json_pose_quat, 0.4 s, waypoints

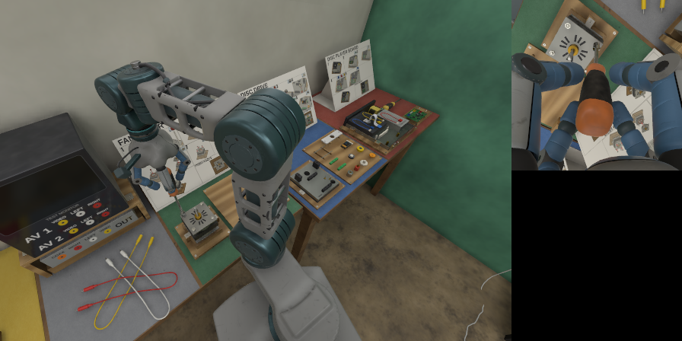R 460 216 1090, 0 0 -100, 99 15 0, 42, tips 0 -31 157, 30 0 157, 0 31 157, -31 0 158. Base. Camera 13 134 1562, 62 -24 -75, -37 -93 0
{"arm": {"position": [0.460, 0.216, 1.090], "rotation": [0.001, -0.652, -0.758, 0.002], "gripper": 0.042, "thumb": [0.000, -0.031, 0.157], "index": [0.030, 0.000, 0.157], "middle": [0.000, 0.031, 0.157], "ring": [-0.031, 0.000, 0.158]}, "base": [0.000, 0.000, 0.000]}

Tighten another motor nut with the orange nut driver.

{"arm": {"position": [0.460, 0.215, 1.090], "rotation": [-0.001, -0.255, -0.967, 0.001], "index": [0.030, 0.000, 0.158]}}
